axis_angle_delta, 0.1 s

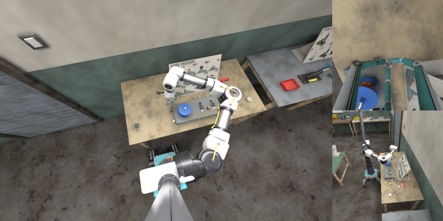R 518 -141 79, 1 0 -100, 78 -63 1, 17, tips 0 -12 199, 15 9 199, -13 8 199. Base. Camera 119 -20 975, 35 -8 -93, -24 -97 0

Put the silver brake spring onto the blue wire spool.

position: -4.0 -4.0 4.0; rotation: -0.19 0.40 0.90 1.7; gripper: 0.2; thumb: 0.0 1.3 -0.4; index: -1.6 -0.9 -0.6; middle: 1.7 -1.0 -0.6
base: 0.0 0.0 0.0
